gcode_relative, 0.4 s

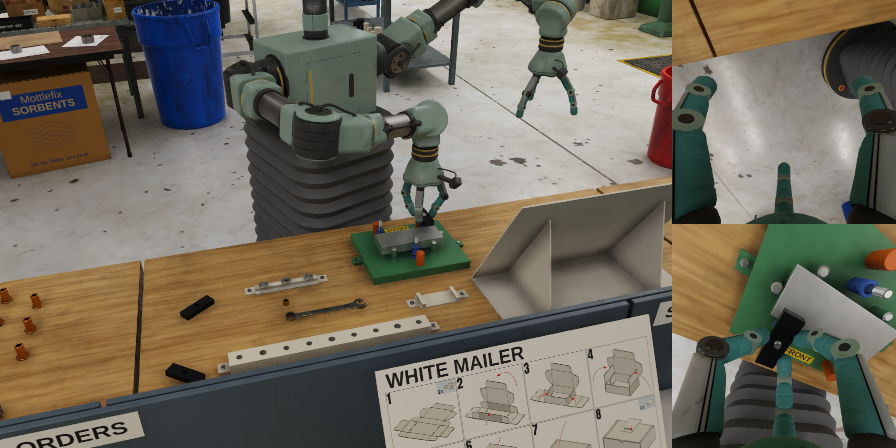R 415 35 77, 0 0 -100, -35 -94 0, 28, tips 0 -25 147, 16 10 146, -18 11 146. L 376 477 234, 0 0 -100, 0 -100 0, 142, tips 0 82 147, 71 -41 147, -71 -41 147. Base. Camera 1321 -791 788, -72 46 -52, 56 83 -3

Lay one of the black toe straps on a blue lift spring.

T1 G91 G1 X-0.4 Y-0.3 Z-4.8 A0.0 B0.0 C0.0 S12.6
